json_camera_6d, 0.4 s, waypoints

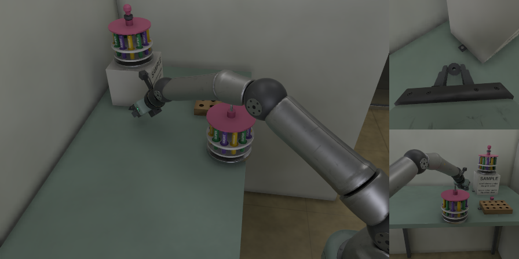R -199 -66 1240, -50 25 83, 69 -46 56, 31. Base. Camera 767, -2 -78 -62
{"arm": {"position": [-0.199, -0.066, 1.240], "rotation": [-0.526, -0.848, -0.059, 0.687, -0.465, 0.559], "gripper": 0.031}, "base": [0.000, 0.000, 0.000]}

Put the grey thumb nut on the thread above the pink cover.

{"arm": {"position": [-0.089, -0.100, 1.139], "rotation": [-0.491, -0.871, -0.023, 0.737, -0.429, 0.522], "gripper": 0.023}, "base": [0.000, 0.000, 0.000]}
